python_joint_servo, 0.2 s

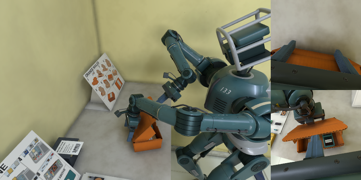R joints 128 23 -106 133 -111 77 109, 404 -33 208, 73 9 -68, 12 -99 -1, 0. L joints 101 6 -112 72 -87 69 71, 565 4 57, 25 2 -97, 10 -100 0, 100. Torso joints 323. Base. Camera 559 673 742, -5 -85 -53, -100 7 -2
right.servo_j([2.234, 0.397, -1.849, 2.326, -1.945, 1.346, 1.905])
right.gripper.move(0.000)
left.servo_j([1.771, 0.112, -1.953, 1.263, -1.516, 1.205, 1.246])
left.gripper.move(0.100)
torso.move(0.323)
base.move(0.000, 0.000, 0.000)

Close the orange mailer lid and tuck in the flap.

right.servo_j([2.220, 0.368, -1.892, 2.377, -2.036, 1.359, 2.009])
left.servo_j([1.770, 0.110, -1.953, 1.260, -1.517, 1.204, 1.245])
